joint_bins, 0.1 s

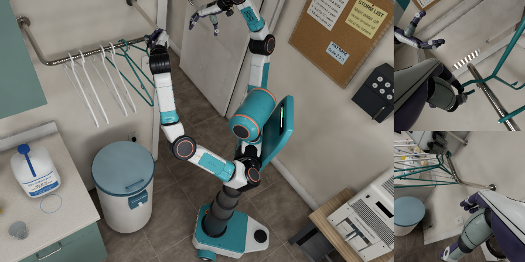R joints -6 147 57 59 124 -105 20, 362 -270 1660, 0 0 -100, 100 0 0, 93, tips 15 -10 122, 21 103 119, 4 105 123, -13 105 119, -28 101 98. L joints 117 8 -47 55 105 -61 -96, 560 -115 1670, 82 -54 -16, 55 83 1, 0, tips 15 -39 122, 17 -56 121, 6 -37 87, -9 -31 78, -18 -32 70. Torso joints 503. Camera 267 890 2439, 1 -61 -79, -97 -19 14

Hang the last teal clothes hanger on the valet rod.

128 128 128 128 128 128 128 255 128 128 128 128 128 128 128 128 128 128 128 128 128 128 128 128 127 129 126 128 128 126 2 128 128 128 128 128 128 128 128 128 128 128 128 128 128 128 128
